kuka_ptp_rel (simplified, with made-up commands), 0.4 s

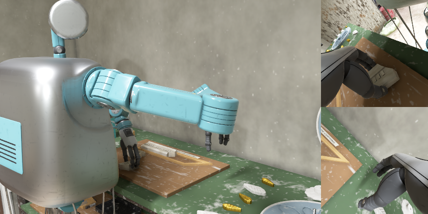R joints 62 74 -66 124 48 -65 56, 460 -317 147, 0 0 -100, 100 -1 0, 74, tips 15 2 125, 21 91 125, 4 91 125. L joints 50 29 -69 105 78 -68 -44, 339 17 38, -1 -1 -100, 30 95 -1, 49, tips 16 -15 124, 21 -79 126, 4 -80 125. Torso joints 357. Base. Camera -590 -993 574, 73 65 -22, 66 -75 -4

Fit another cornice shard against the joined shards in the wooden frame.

R: GRIP(74.1)
L: PTP_REL {A1 1.68, A2 0.57, A3 1.47, A4 2.88, A5 1.06, A6 -1.81, A7 3.98}
L: GRIP(34.2)
L: SET_thumb({thumb_x 0.3, thumb_y -1.1, thumb_z 0.0})
L: SET_index({index_x 0.0, index_y 1.5, index_z -0.2})
L: SET_middle({middle_x 0.0, middle_y 2.9, middle_z -0.2})
